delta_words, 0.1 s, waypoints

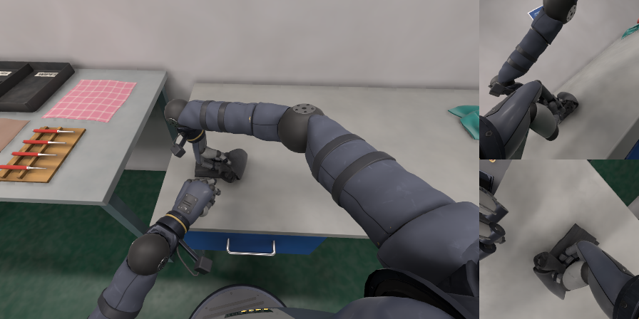R -43 537 401, 86 52 -4, -52 86 2, 7, tips 15 37 123, 21 59 125, 4 58 124, -13 55 122, -27 57 110. L -63 503 277, 30 77 57, -35 64 -68, 0, tips 21 -44 80, 18 -48 125, 6 -43 75, -10 -40 66, -22 -38 60. Base. Head -12 52. Camera 1374, 0 79 62, 100 0 0

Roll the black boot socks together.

R up 1 away 1 tipaway 0 close 7t501511496i499495498m500498500r500500500l500500500 L right 0 tipaway 0t500499500i500500500m500500500r500500500l499499501 B500500501 E500500
